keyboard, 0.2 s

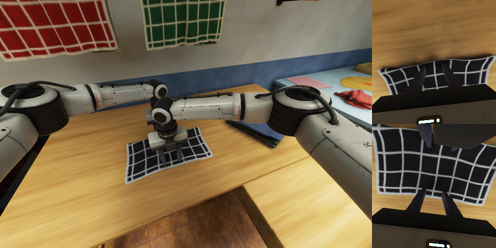R -62 469 291, 0 100 0, 95 0 32, 53. L -107 469 423, 0 100 0, 94 0 33, 54. Base. Head 0 42. Camera 1286, 0 67 74, 100 0 0

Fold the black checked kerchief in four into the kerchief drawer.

R> f2 L> f2
